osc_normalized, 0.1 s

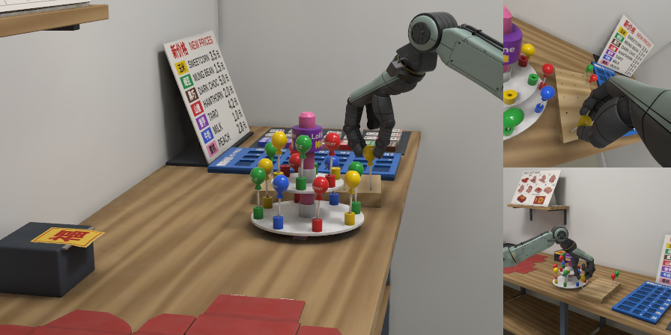R 563 -265 965, 0 0 -100, 87 -50 0, 20, tips 20 37 148, 31 76 149, 8 76 150, -13 49 71. Base. Camera 317 1330 1324, 28 -93 -24, -96 -29 -2

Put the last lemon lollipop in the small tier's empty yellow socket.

[0.000, 0.000, 0.039, 0.000, 0.000, 0.000, 0.91, 0.000, 0.000, 0.000, 0.000, 0.000, 0.000, 0.000, 0.000, 0.000, 0.000, 0.005, -0.012, 0.000, 0.000, 0.000]
